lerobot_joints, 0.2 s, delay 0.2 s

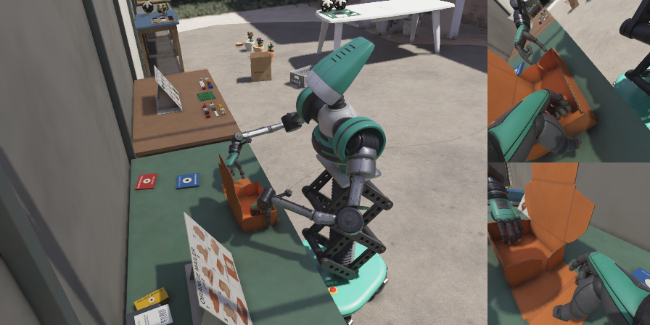R joints 11 49 -10 100 93 -58 -23, 462 -222 52, -13 48 -87, 83 53 17, 51, tips 15 2 125, 15 92 125, 6 44 74, -10 40 66, -21 39 60. L joints 33 40 -42 108 71 -74 -43, 407 92 20, -2 6 -100, -8 99 6, 47, tips 15 -16 125, 21 -79 126, 4 -77 125, -13 -78 121, -28 -80 109. Torso joints 253. Base. Camera 722 1332 1122, -16 -83 -53, -97 24 -8
{"right_j1.pos": 10.6, "right_j2.pos": 49.3, "right_j3.pos": -10.1, "right_j4.pos": 99.8, "right_j5.pos": 93.0, "right_j6.pos": -58.3, "right_j7.pos": -23.1, "right_grip.pos": 53, "right_thumb_x.pos": 15.2, "right_thumb_y.pos": 1.9, "right_thumb_z.pos": 124.8, "right_index_x.pos": 14.9, "right_index_y.pos": 91.8, "right_index_z.pos": 125.5, "right_middle_x.pos": 6.2, "right_middle_y.pos": 43.6, "right_middle_z.pos": 74.3, "right_ring_x.pos": -9.8, "right_ring_y.pos": 40.1, "right_ring_z.pos": 66.2, "right_little_x.pos": -21.5, "right_little_y.pos": 39.0, "right_little_z.pos": 59.8, "left_j1.pos": 33.0, "left_j2.pos": 40.3, "left_j3.pos": -42.0, "left_j4.pos": 107.5, "left_j5.pos": 70.6, "left_j6.pos": -74.4, "left_j7.pos": -42.9, "left_grip.pos": 49, "left_thumb_x.pos": 15.0, "left_thumb_y.pos": -15.8, "left_thumb_z.pos": 124.6, "left_index_x.pos": 21.1, "left_index_y.pos": -79.0, "left_index_z.pos": 125.6, "left_middle_x.pos": 3.9, "left_middle_y.pos": -77.4, "left_middle_z.pos": 125.4, "left_ring_x.pos": -12.6, "left_ring_y.pos": -78.1, "left_ring_z.pos": 121.4, "left_little_x.pos": -27.9, "left_little_y.pos": -80.3, "left_little_z.pos": 109.0, "t1.pos": 252.7, "forward.pos": 0.0, "left.pos": 0.0, "turn_left.pos": 0.0}

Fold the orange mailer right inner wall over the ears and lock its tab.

{"right_j1.pos": 2.3, "right_j2.pos": 50.7, "right_j3.pos": -8.8, "right_j4.pos": 110.0, "right_j5.pos": 78.6, "right_j6.pos": -46.2, "right_j7.pos": 11.7, "right_grip.pos": 52, "right_thumb_x.pos": 15.6, "right_thumb_y.pos": 1.7, "right_thumb_z.pos": 124.5, "right_index_x.pos": 14.8, "right_index_y.pos": 91.7, "right_index_z.pos": 125.5, "right_middle_x.pos": 7.0, "right_middle_y.pos": 43.5, "right_middle_z.pos": 74.2, "right_ring_x.pos": -9.8, "right_ring_y.pos": 40.1, "right_ring_z.pos": 66.3, "right_little_x.pos": -21.3, "right_little_y.pos": 38.4, "right_little_z.pos": 59.5, "left_j1.pos": 33.0, "left_j2.pos": 39.9, "left_j3.pos": -43.2, "left_j4.pos": 105.9, "left_j5.pos": 69.4, "left_j6.pos": -75.2, "left_j7.pos": -43.0, "left_grip.pos": 51, "left_thumb_x.pos": 15.0, "left_thumb_y.pos": -15.9, "left_thumb_z.pos": 124.6, "left_index_x.pos": 20.1, "left_index_y.pos": -73.0, "left_index_z.pos": 124.7, "left_middle_x.pos": 4.9, "left_middle_y.pos": -85.5, "left_middle_z.pos": 127.5, "left_ring_x.pos": -12.5, "left_ring_y.pos": -78.2, "left_ring_z.pos": 121.3, "left_little_x.pos": -27.9, "left_little_y.pos": -80.3, "left_little_z.pos": 109.0, "t1.pos": 252.1, "forward.pos": 0.0, "left.pos": 0.1, "turn_left.pos": 0.0}
